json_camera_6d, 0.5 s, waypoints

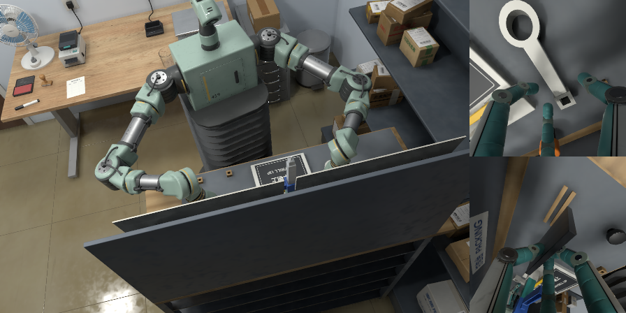R -56 207 1259, 39 55 74, -19 -74 65, 4, tips 0 -14 146, 3 6 145, -7 6 144. L 366 109 1362, 13 56 82, 99 -14 -5, 57, tips 0 60 147, 22 -12 147, -22 -12 147. Base. Camera 2137, -12 -56 -82
{"right": {"position": [-0.056, 0.207, 1.259], "rotation": [-0.900, 0.393, 0.186, -0.189, -0.739, 0.647], "gripper": 0.004, "thumb": [0.000, -0.014, 0.146], "index": [0.003, 0.006, 0.145], "middle": [-0.007, 0.006, 0.144]}, "left": {"position": [0.366, 0.109, 1.362], "rotation": [-0.087, -0.813, 0.576, 0.988, -0.143, -0.053], "gripper": 0.057, "thumb": [0.000, 0.060, 0.147], "index": [0.022, -0.012, 0.147], "middle": [-0.022, -0.012, 0.147]}, "base": [0.000, 0.000, 0.000]}

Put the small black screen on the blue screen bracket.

{"right": {"position": [0.055, 0.104, 1.193], "rotation": [-0.896, 0.398, 0.195, -0.190, -0.742, 0.643], "gripper": 0.029, "thumb": [0.000, 0.013, 0.128], "index": [-0.025, -0.015, 0.116], "middle": [0.020, -0.012, 0.118]}, "left": {"position": [0.367, 0.109, 1.362], "rotation": [-0.087, -0.813, 0.576, 0.988, -0.143, -0.052], "gripper": 0.057, "thumb": [0.000, 0.060, 0.147], "index": [0.022, -0.012, 0.147], "middle": [-0.022, -0.012, 0.147]}, "base": [0.000, 0.000, 0.000]}
